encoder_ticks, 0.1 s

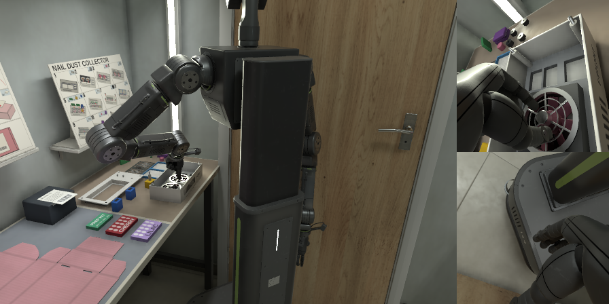R joints 2 22 -120 38 -30 -18 27, 0 -291 474, 29 -49 -82, -41 71 -57, 81, tips 13 -10 103, 18 89 104, 3 90 105, -11 90 102, -24 88 86. L joints 11 54 -68 129 -6 -65 69, 317 149 806, -1 1 -100, -98 20 1, 13, tips 13 -21 105, 13 -58 106, 5 -36 62, -9 -34 55, -18 -33 50. Torso joints 791. Base. Camera -882 588 1400, 81 -46 -36, -48 -88 2
2073,2296,682,2480,1702,1845,2355,81,13,-10,103,18,89,104,3,90,105,-11,90,102,-24,88,86,2172,2662,1273,3514,1981,1308,2838,13,13,-21,105,13,-58,106,5,-36,62,-9,-34,55,-18,-33,50,791,0,0,2048

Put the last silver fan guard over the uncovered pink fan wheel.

2073,2296,682,2480,1703,1846,2355,81,13,-10,103,18,89,104,3,90,105,-11,90,102,-24,88,86,2228,2652,1296,3547,2054,1237,2786,13,13,-21,104,12,-58,106,5,-36,62,-9,-34,55,-18,-33,49,791,0,0,2048
